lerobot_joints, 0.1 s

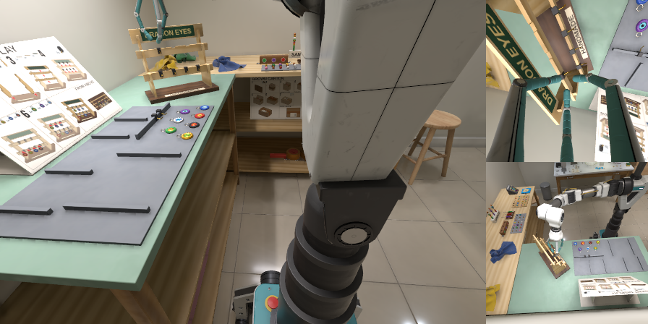R joints 105 77 -77 59 -105 97 91, 549 -697 1051, 21 -15 -97, 37 93 -6, 28, tips 0 -20 200, 18 10 199, -18 10 200. Torso joints 300. Base. Camera 118 256 1143, 10 -81 -58, -99 -9 -5
{"j1.pos": 105.3, "j2.pos": 76.8, "j3.pos": -76.9, "j4.pos": 59.4, "j5.pos": -104.7, "j6.pos": 97.0, "j7.pos": 91.3, "grip.pos": 16, "thumb_x.pos": 0.0, "thumb_y.pos": -20.3, "thumb_z.pos": 199.8, "index_x.pos": 17.9, "index_y.pos": 10.1, "index_z.pos": 199.3, "middle_x.pos": -17.7, "middle_y.pos": 10.1, "middle_z.pos": 199.5, "t1.pos": 300.0, "forward.pos": 0.0, "left.pos": 0.0, "turn_left.pos": 0.0}

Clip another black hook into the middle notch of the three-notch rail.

{"j1.pos": 101.0, "j2.pos": 81.9, "j3.pos": -77.3, "j4.pos": 73.4, "j5.pos": -99.0, "j6.pos": 94.6, "j7.pos": 87.8, "grip.pos": 16, "thumb_x.pos": 0.0, "thumb_y.pos": -20.3, "thumb_z.pos": 199.8, "index_x.pos": 17.4, "index_y.pos": 9.6, "index_z.pos": 199.2, "middle_x.pos": -17.7, "middle_y.pos": 9.6, "middle_z.pos": 199.5, "t1.pos": 300.0, "forward.pos": 0.1, "left.pos": 0.1, "turn_left.pos": 0.0}
